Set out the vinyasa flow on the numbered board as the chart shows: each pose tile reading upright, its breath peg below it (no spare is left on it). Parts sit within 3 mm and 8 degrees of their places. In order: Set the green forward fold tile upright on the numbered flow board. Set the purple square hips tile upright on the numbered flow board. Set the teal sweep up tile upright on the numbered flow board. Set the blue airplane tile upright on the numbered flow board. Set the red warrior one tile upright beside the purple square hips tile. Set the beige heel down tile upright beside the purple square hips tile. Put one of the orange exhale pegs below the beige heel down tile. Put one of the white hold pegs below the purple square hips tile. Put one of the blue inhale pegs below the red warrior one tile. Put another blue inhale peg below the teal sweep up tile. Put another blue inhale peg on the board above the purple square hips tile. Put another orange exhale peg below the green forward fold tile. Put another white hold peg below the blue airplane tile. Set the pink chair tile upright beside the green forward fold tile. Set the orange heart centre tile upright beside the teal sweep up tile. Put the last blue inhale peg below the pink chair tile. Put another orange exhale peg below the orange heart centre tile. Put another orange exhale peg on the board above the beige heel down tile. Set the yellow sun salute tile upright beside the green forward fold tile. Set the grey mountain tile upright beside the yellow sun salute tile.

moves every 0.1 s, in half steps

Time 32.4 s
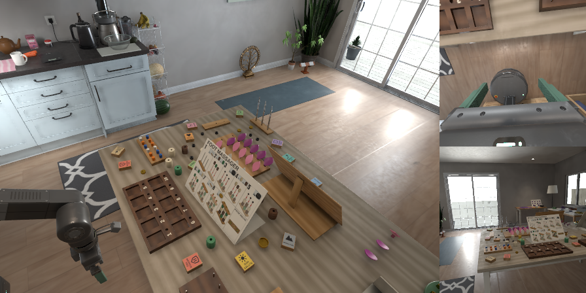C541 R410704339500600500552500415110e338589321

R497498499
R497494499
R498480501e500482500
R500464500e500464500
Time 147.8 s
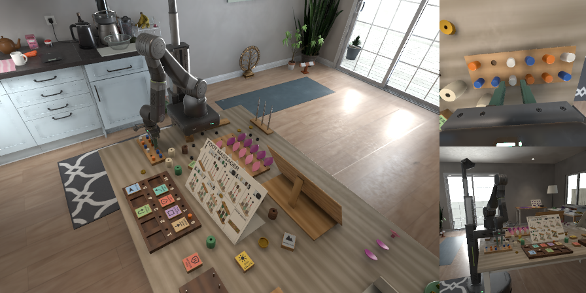C541 R409748538500600500445500583031e426599533

R501532502
R503522501
R503510501
hold
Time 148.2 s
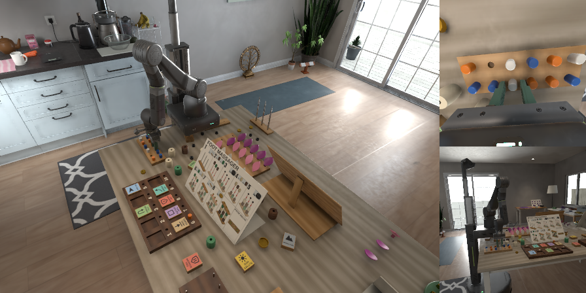C541 R409753538500600500445500583031e423604529

hold
R501498502500500500468
hold
hold
hold
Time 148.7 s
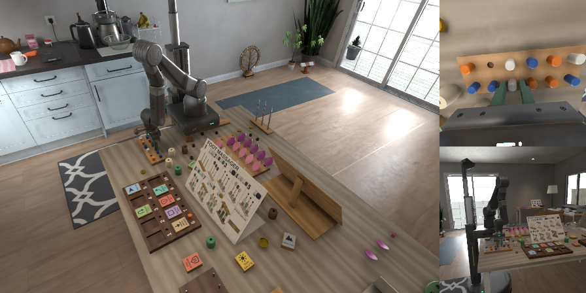C541 R409753538500600500445500583019e423604529

hold
hold
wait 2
R503486501
R502468499
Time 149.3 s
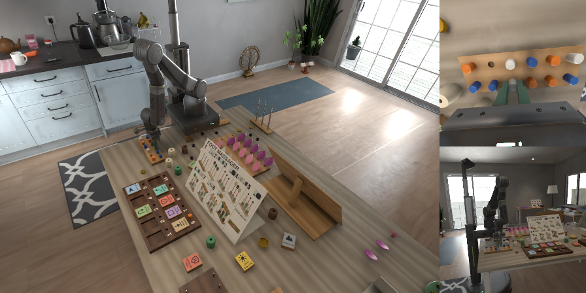C541 R409751538500600500445500583017e424603530

R506448493
R513434480
R527432450
R542438418
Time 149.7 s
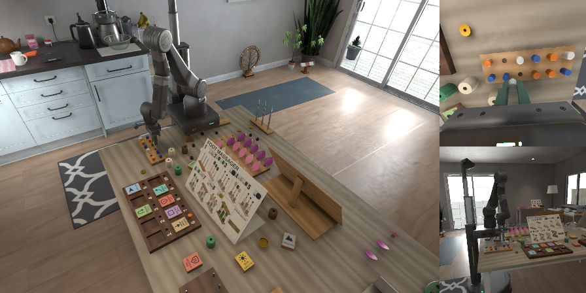C541 R413738530500600500445500583017e434592538

R554454398
R559472390
R559486385
R559494385497502499500
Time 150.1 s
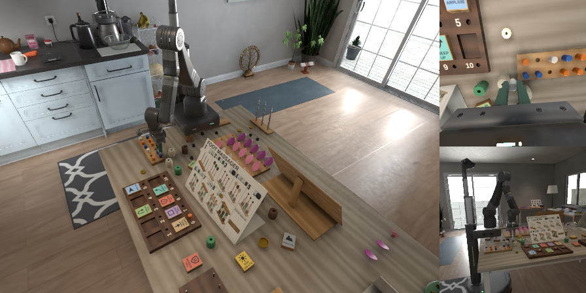C541 R425733506500600501445499583017e449589535

R559498385
R562500387
R562500387
R560500387
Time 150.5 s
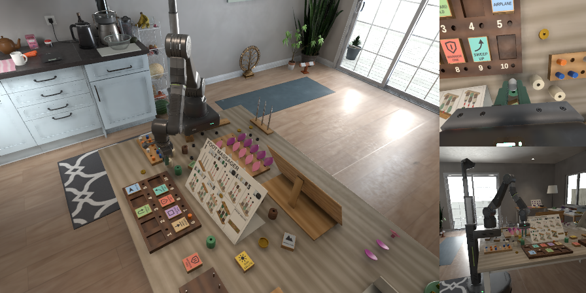C541 R438733481500600500445500584017e459594526

R559498385500502500500
R560498387
R560502387
R558504388
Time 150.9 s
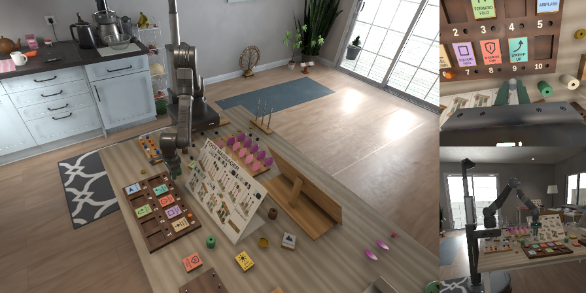C541 R451733456500600501446499584017e467603516

R558510388
R556520393
R547534414
R534544439
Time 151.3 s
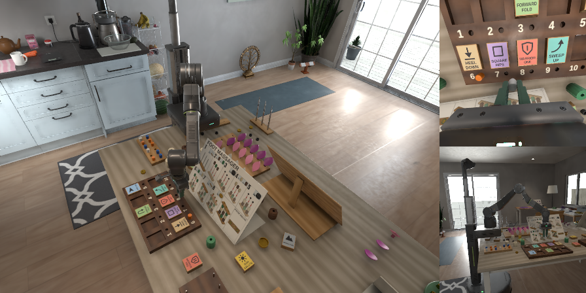C541 R462739435500600501446499584017e473617505

R518544469
R505538491
R499524503
R499512503
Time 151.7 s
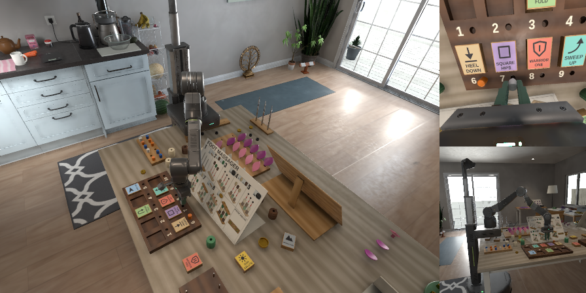C541 R463746433500600500446500584017e475625501

hold
hold
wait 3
R500498504
hold
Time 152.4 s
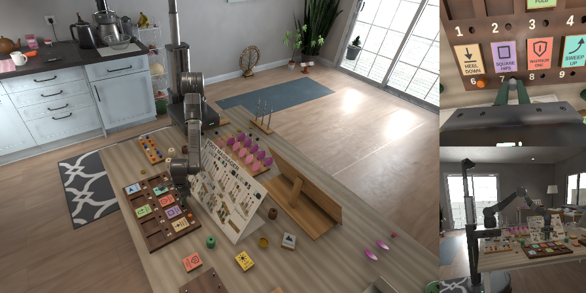C541 R463746433500600500446500584017e475625500

hold
hold
R501500502
R501504502
R501508502498502501500
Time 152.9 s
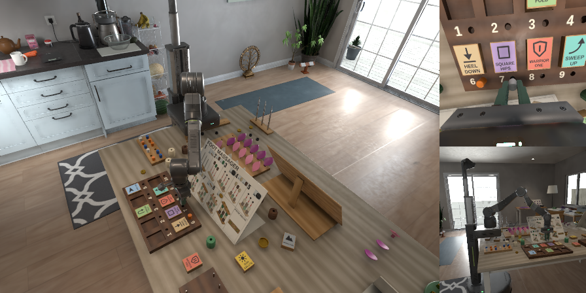C541 R463747433500600500446500584017e475625500

R501510504
R501510504
R499510503
R499508503
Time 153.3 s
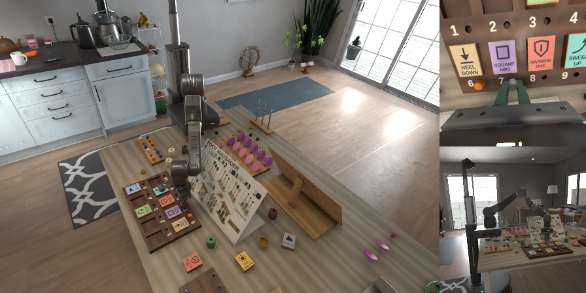C541 R463750433500600500447500585017e475627499

R501508502
R501510502
R501512502
R501510502
